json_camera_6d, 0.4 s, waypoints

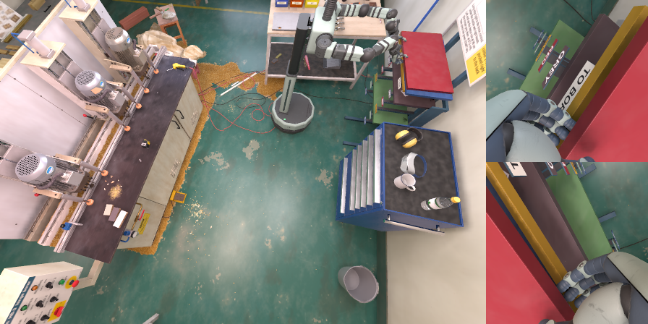R 1257 -800 1535, 100 6 5, -7 33 94, 32, tips 13 17 104, 18 61 105, 3 62 105, -10 63 102. L 1295 -962 1596, 94 35 -4, 7 -32 -95, 31, tips 13 -17 104, 17 -61 105, 4 -60 104, -10 -63 102. Base. Camera 2327, -6 -36 -93
{"right": {"position": [1.257, -0.800, 1.535], "rotation": [-0.040, 0.942, -0.332, -0.067, 0.329, 0.942], "gripper": 0.032, "thumb": [0.013, 0.017, 0.104], "index": [0.018, 0.061, 0.105], "middle": [0.003, 0.062, 0.105], "ring": [-0.010, 0.063, 0.102]}, "left": {"position": [1.295, -0.962, 1.596], "rotation": [0.345, -0.881, 0.324, 0.074, -0.318, -0.945], "gripper": 0.031, "thumb": [0.013, -0.017, 0.104], "index": [0.017, -0.061, 0.105], "middle": [0.004, -0.060, 0.104], "ring": [-0.010, -0.063, 0.102]}, "base": [0.000, 0.000, 0.000]}

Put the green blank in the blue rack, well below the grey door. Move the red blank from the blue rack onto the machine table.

{"right": {"position": [1.261, -0.800, 1.535], "rotation": [-0.041, 0.942, -0.332, -0.061, 0.329, 0.942], "gripper": 0.032, "thumb": [0.013, 0.017, 0.104], "index": [0.018, 0.062, 0.105], "middle": [0.003, 0.062, 0.105], "ring": [-0.010, 0.062, 0.102]}, "left": {"position": [1.302, -0.961, 1.596], "rotation": [0.346, -0.881, 0.322, 0.070, -0.318, -0.945], "gripper": 0.032, "thumb": [0.012, -0.017, 0.104], "index": [0.017, -0.062, 0.105], "middle": [0.004, -0.062, 0.105], "ring": [-0.010, -0.063, 0.102]}, "base": [0.000, 0.000, 0.000]}
